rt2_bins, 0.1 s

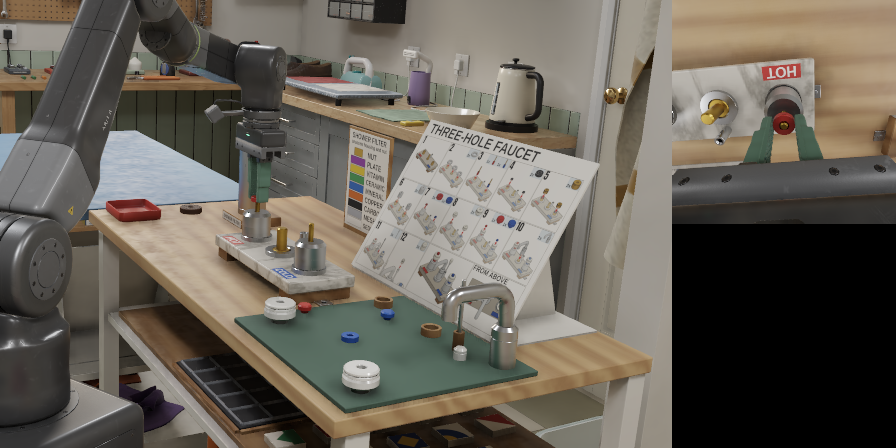R 679 100 123, 0 0 -100, 46 89 0, 24. Base. Camera -631 -896 495, 82 52 -25, 55 -84 6

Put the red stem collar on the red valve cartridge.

0 128 128 124 128 128 128 255 128 128 128
